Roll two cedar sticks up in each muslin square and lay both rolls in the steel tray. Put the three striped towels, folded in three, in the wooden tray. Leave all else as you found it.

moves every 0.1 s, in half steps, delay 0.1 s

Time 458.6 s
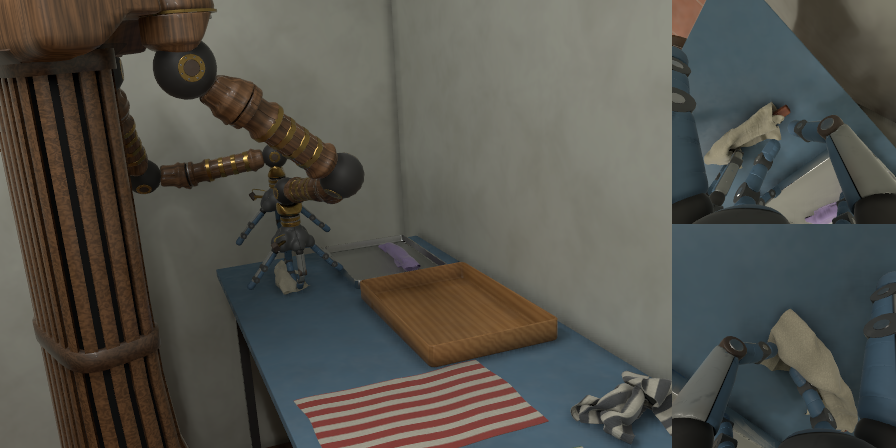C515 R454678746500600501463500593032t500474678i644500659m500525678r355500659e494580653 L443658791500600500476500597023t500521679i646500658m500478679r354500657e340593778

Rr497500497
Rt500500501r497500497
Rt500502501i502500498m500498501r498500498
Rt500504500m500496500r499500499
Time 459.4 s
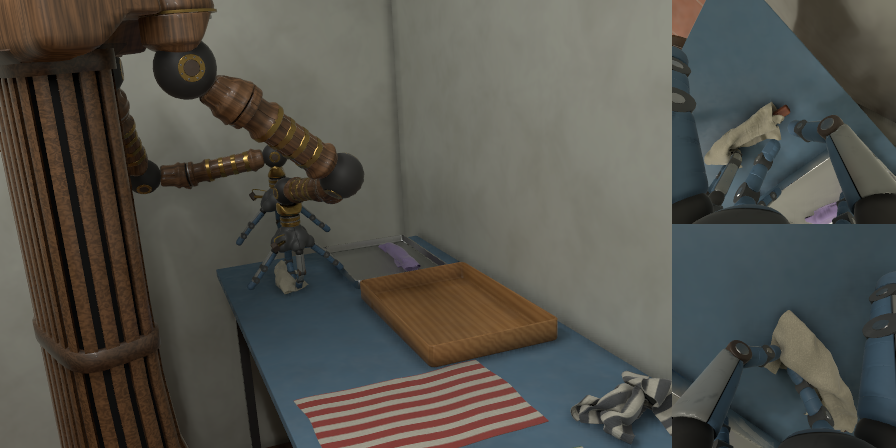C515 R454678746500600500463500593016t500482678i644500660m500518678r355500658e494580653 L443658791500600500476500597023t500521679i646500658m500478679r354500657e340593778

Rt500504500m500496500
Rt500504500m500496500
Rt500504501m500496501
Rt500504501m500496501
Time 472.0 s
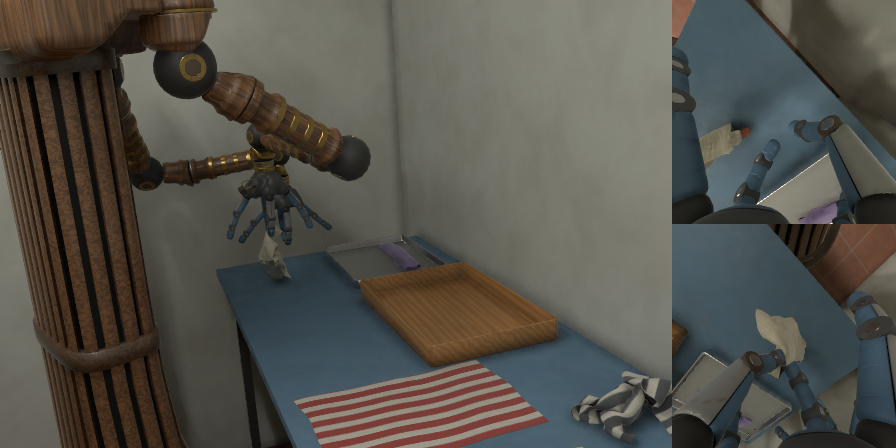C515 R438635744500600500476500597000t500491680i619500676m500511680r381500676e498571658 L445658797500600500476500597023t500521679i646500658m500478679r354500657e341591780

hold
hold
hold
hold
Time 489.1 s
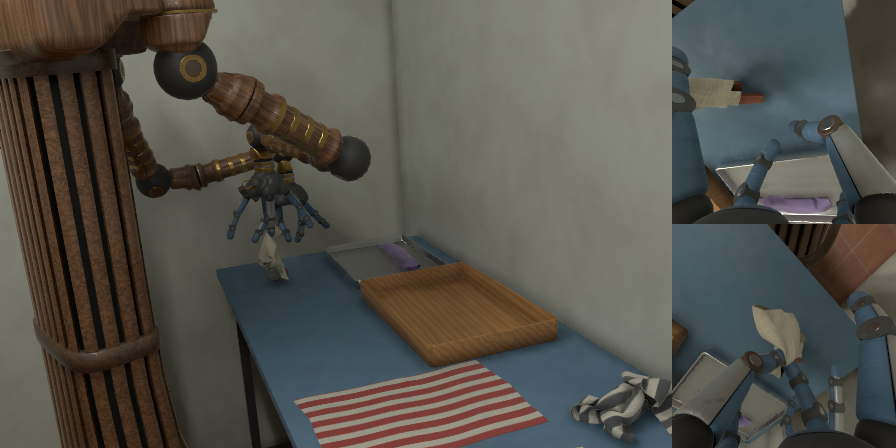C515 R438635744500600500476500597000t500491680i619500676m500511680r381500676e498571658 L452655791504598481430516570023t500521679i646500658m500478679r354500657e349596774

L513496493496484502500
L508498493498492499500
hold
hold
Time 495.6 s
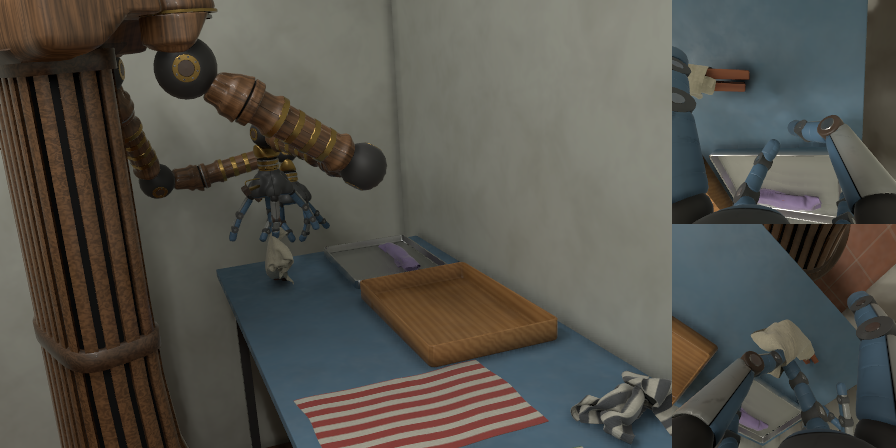C515 R444630720500600500476499597000t500491680i619500676m500511680r381500676e507573637 L454655790506598480425518564023t500521679i646500658m500478679r354500657e351596773

R501498493
hold
hold
hold
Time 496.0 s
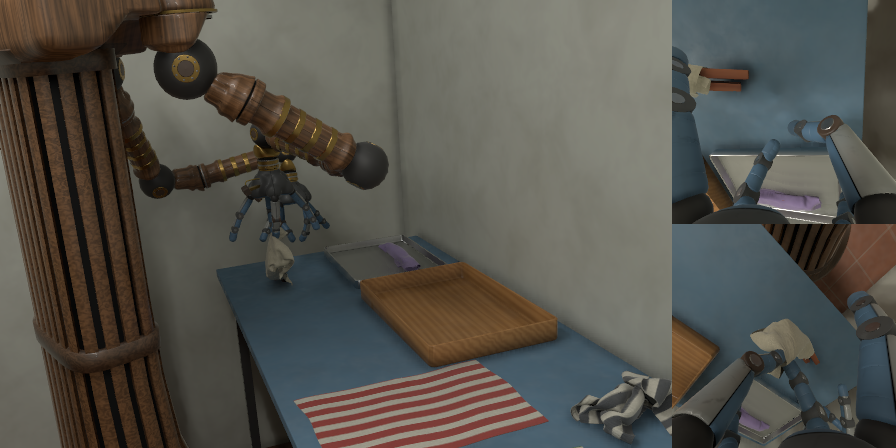C515 R444630720500600500476500597000t500491680i619500676m500511680r381500676e507572637 L454655790505598480425518564023t500521679i646500658m500478679r354500657e351596773

hold
hold
hold
hold
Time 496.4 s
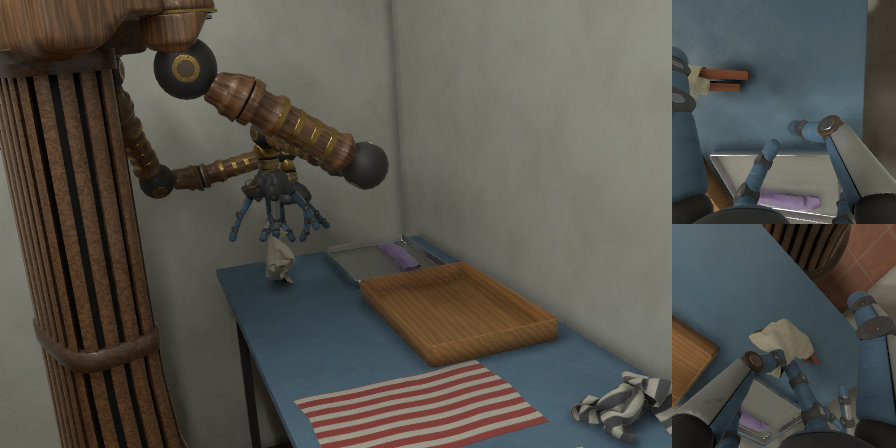C515 R444630720500600500476500597000t500491680i619500676m500511680r381500676e507572637 L454655790505598480425518564023t500521679i646500658m500478679r354500657e351596773

hold
hold
hold
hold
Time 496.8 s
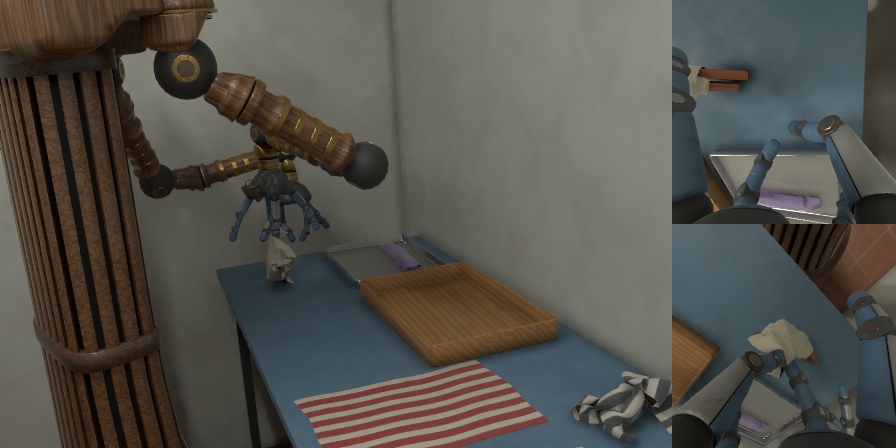C515 R444630720500600500476500597000t500491680i619500676m500511680r381500676e507572637 L454655790505598480425518564023t500521679i646500658m500478679r354500657e351596773

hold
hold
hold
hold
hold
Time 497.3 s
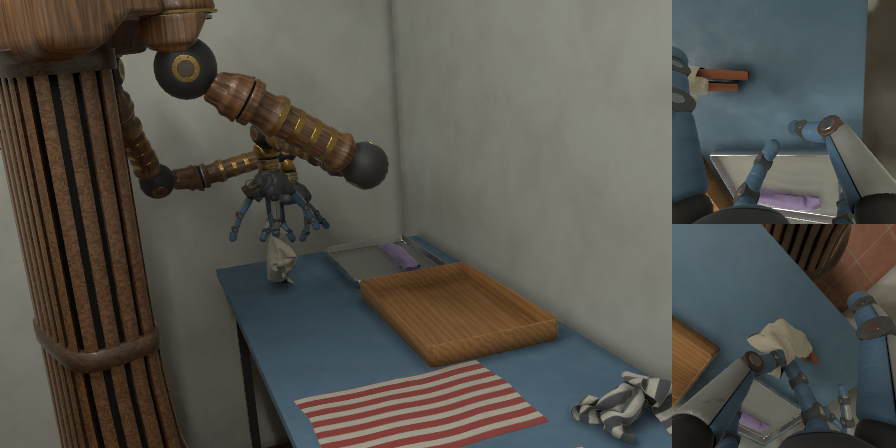C515 R444630720500600500476500597000t500491680i619500676m500511680r381500676e507572637 L454655790505598480425518564023t500521679i646500658m500478679r354500657e351596773

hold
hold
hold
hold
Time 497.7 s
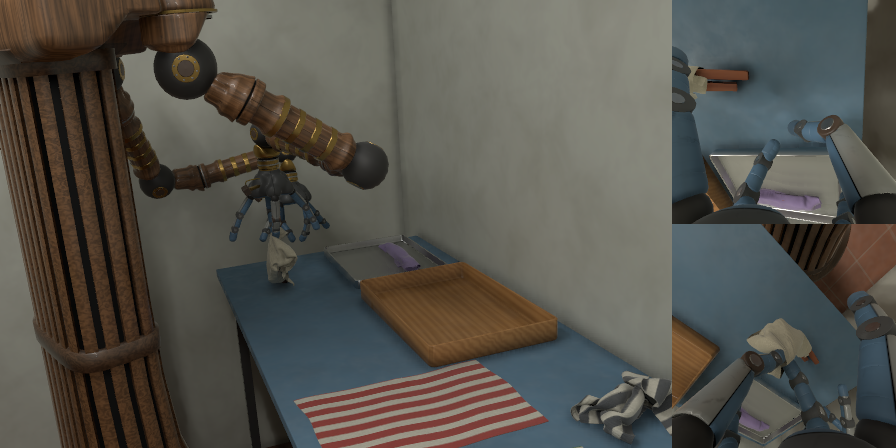C515 R444630720500600500476500597000t500491680i619500676m500511680r381500676e507572637 L454655790505598480425518564023t500521679i646500658m500478679r354500657e351596773

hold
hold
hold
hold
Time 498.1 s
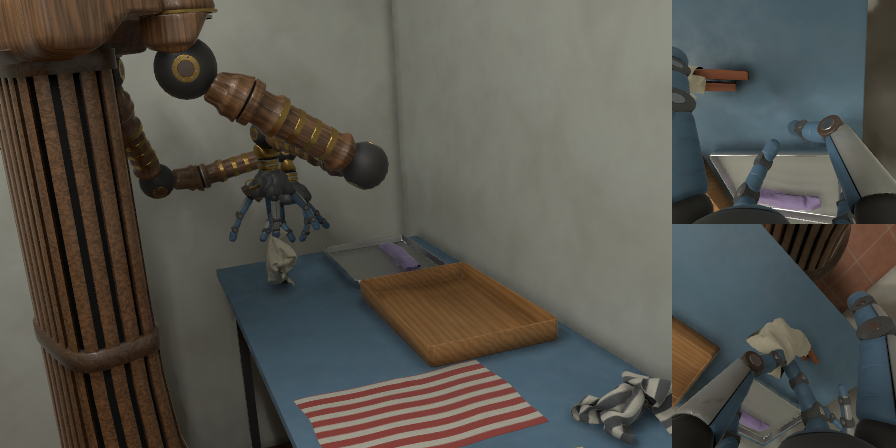C515 R444630720500600500476500597000t500491680i619500676m500511680r381500676e507572637 L454655790505598480425518564023t500521679i646500658m500478679r354500657e351596773

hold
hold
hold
R501498493
R503496490
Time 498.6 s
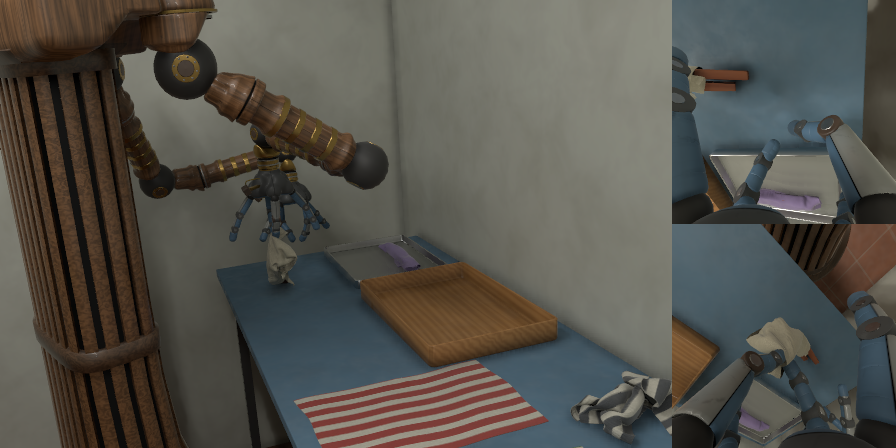C515 R444630719500600500476500597000t500491680i619500676m500511680r381500676e507572637 L454655790505598480425518564023t500521679i646500658m500478679r354500657e351596773

R504496485e510490490
R503494480e518478491
R505492478e520474491
R506494479e519476489
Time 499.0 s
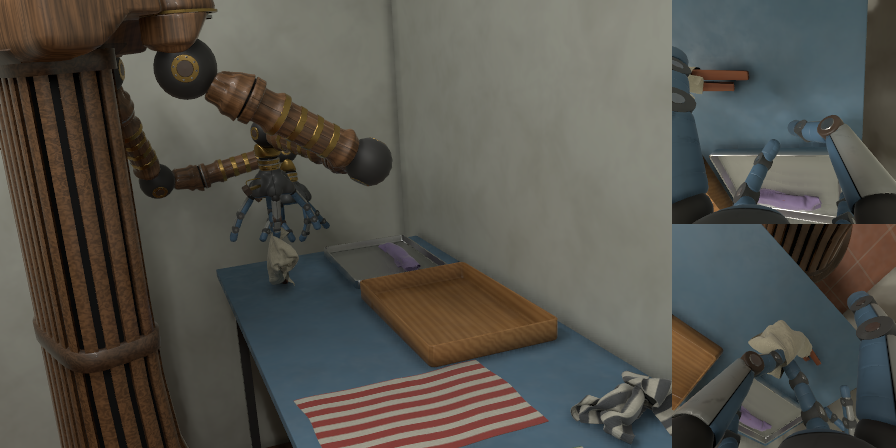C515 R446629716500600500476500597000t500491680i619500676m500511680r381500676e511569635 L454655790506598480425518564023t500521679i646500658m500478679r354500657e351597773

R505494481e513484487
R503494480e510492485
R505494478
R505494478
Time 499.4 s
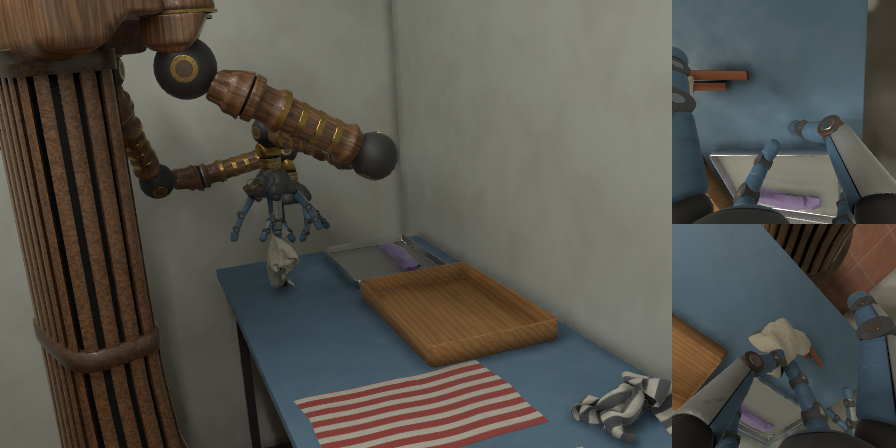C515 R447628712500600500476499597000t500491680i619500676m500511680r381500676e513566631 L454655790505598480425518564023t500521679i646500658m500478679r354500657e351597773

R503492480
R505494481
R506494479
R505494478
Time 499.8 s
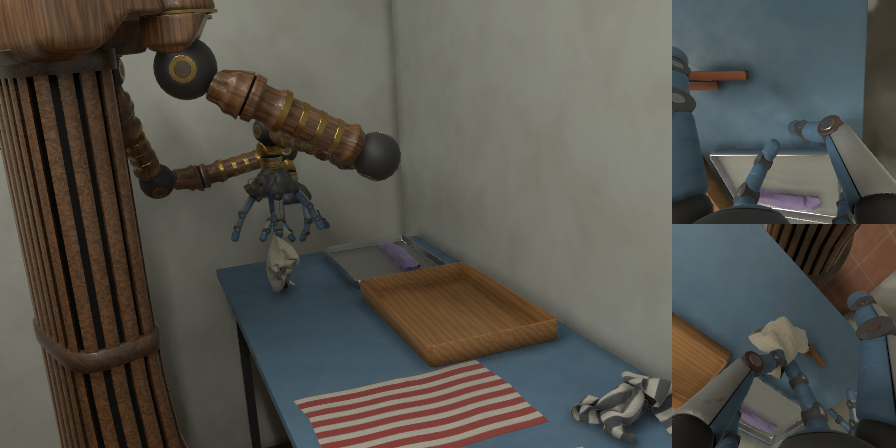C515 R448626708500600501476499597000t500491680i619500676m500511680r381500676e514566627 L454655790505598480425518564023t500521679i646500658m500478679r354500657e351597773

R503496480
R503496480
R503494480
R505494481
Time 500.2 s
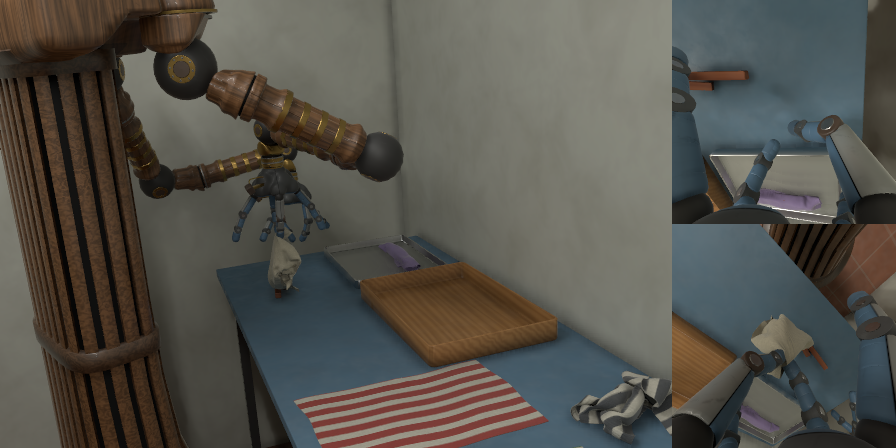C515 R449625703500600500476499597000t500491680i619500676m500511680r381500676e515566623 L454655790505598480425518564023t500521679i646500658m500478679r354500657e351597773

R505496481
R503496480
R505496478
R506496479
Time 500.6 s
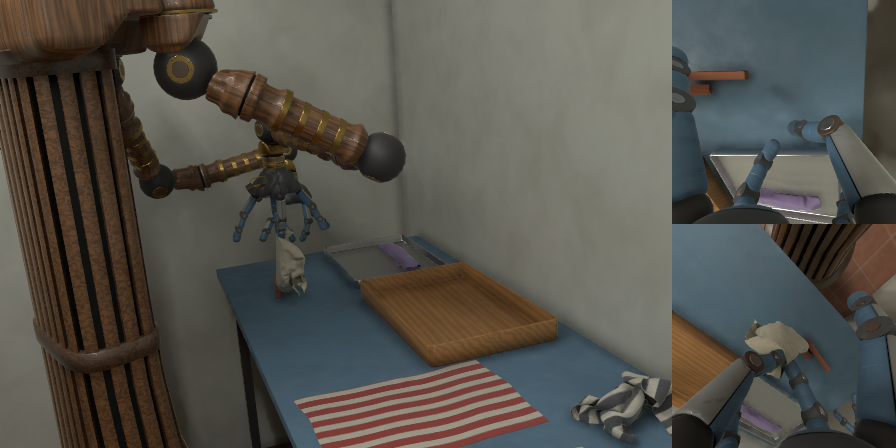C515 R451625699500600500476499597000t500491680i619500676m500511680r381500676e516565619 L454655790505598480425518564023t500521679i646500658m500478679r354500657e351597773

R503494480
R503494480
R505496481
R505496481
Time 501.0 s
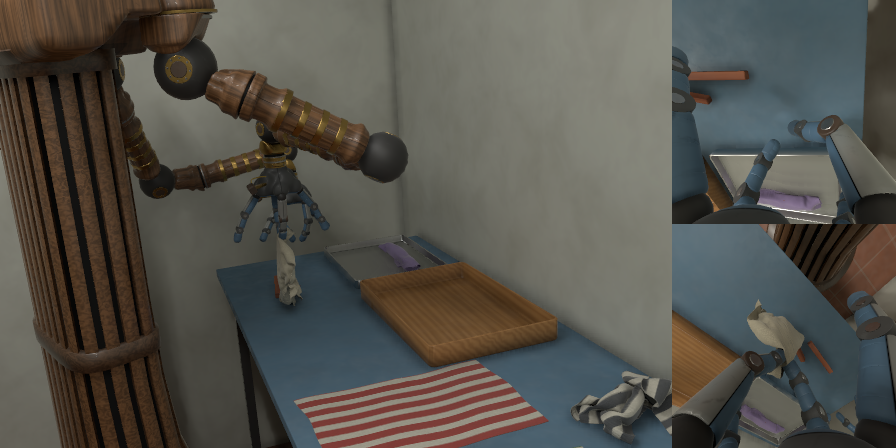C515 R452624695500600500476500597000t500491680i619500676m500511680r381500676e517565615 L454655790505598480425518564023t500521679i646500658m500478679r354500657e351597773

R503496484
R502498488
R501498493
hold
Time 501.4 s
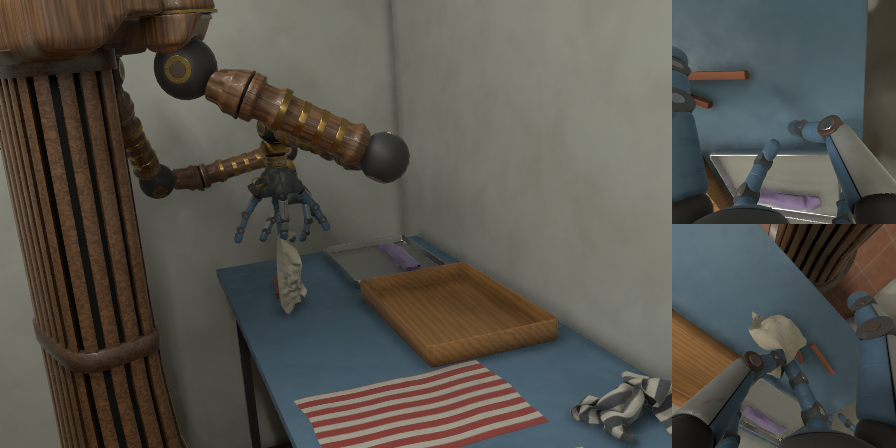C515 R452623693500600500476500597000t500491680i619500676m500511680r381500676e517564612 L454655790505598480425517564023t500521679i646500658m500478679r354500657e351597773

hold
hold
hold
hold
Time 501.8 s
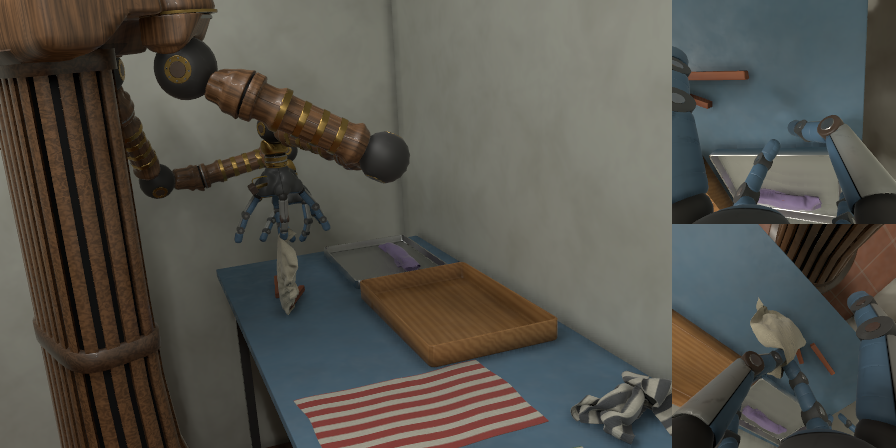C515 R452623693500600500476500597000t500491680i619500676m500511680r381500676e517564612 L454655790505598480425517564023t500521679i646500658m500478679r354500657e351597773

hold
hold
hold
hold
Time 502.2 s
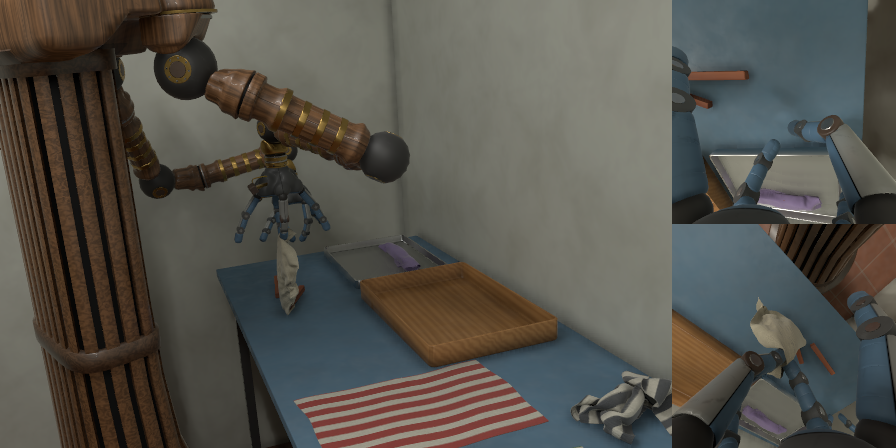C515 R452623693500600500476500597000t500491680i619500676m500511680r381500676e517564612 L454655790505598480425517564023t500521679i646500658m500478679r354500657e351597773

hold
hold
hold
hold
